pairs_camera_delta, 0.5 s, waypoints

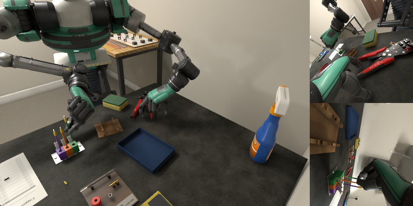R -257 77 551, -37 81 -44, 86 13 -49, 0, tips 16 40 125, 18 53 126, 6 45 63, -10 43 56, -22 42 51. L 0 39 748, -8 85 52, 98 -2 19, 84, tips 15 3 125, 24 -96 125, 6 -96 125, -10 -40 66, -21 -39 60. Base. Camera 457, 0 -84 -54

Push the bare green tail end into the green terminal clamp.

R: position x=+0 y=+15 z=+10 rotation rx=-0.1 ry=+0.4 rz=-0.6 thumb thumb_x=+5 thumb_y=+14 thumb_z=-5 index index_x=+1 index_y=-16 index_z=-7 middle middle_x=+0 middle_y=+0 middle_z=+0 ring ring_x=+0 ring_y=+0 ring_z=+0 little little_x=+0 little_y=+0 little_z=+0 | L: position x=+0 y=+0 z=+0 rotation rx=-0.3 ry=+0.1 rz=+0.4 grip=-1 thumb thumb_x=+0 thumb_y=+0 thumb_z=-1 index index_x=+0 index_y=+0 index_z=+0 middle middle_x=+0 middle_y=+0 middle_z=+0 ring ring_x=+0 ring_y=+0 ring_z=+0 little little_x=+1 little_y=+0 little_z=+0 | base forward=+0 left=+0 turn_left=+0.0
